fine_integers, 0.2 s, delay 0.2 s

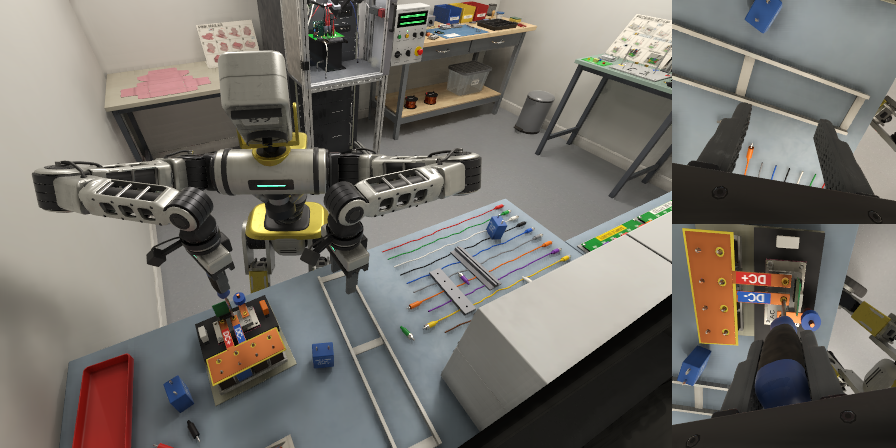R 368 -91 228, 0 0 -100, -71 -70 0, 29. L 371 179 239, 0 0 -100, -89 -46 0, 55. Base. Camera 797 152 807, -72 2 -69, 2 100 0
36835,-9106,22838,-28953,12183,-50,2901,37066,17933,23875,26805,-16353,6,5472,0,0,0

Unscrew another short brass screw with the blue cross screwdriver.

36869,-9201,22741,-31319,-2495,-65,39,37066,17920,23850,26805,-16354,3,5472,-12,-6,2
